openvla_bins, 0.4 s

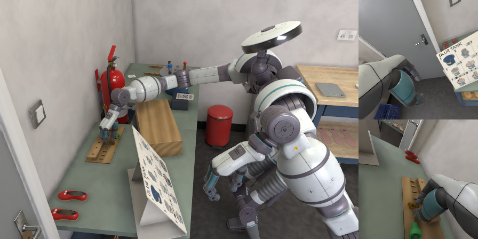R -383 115 1556, -7 88 47, -54 36 -76, 4, tips 21 40 154, 24 76 155, 9 54 93. L 130 201 822, -3 83 56, 95 -16 28, 40, tips 21 -27 153, 30 -88 155, 6 -88 154. Base. Camera 1006, 3 -83 -56

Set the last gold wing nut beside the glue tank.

128 128 128 128 128 128 0 128 134 129 128 123 128 128 128 128 128 128 128 128 128 128 87 128 128 128 128 128 128 128 128 128 128 128 128
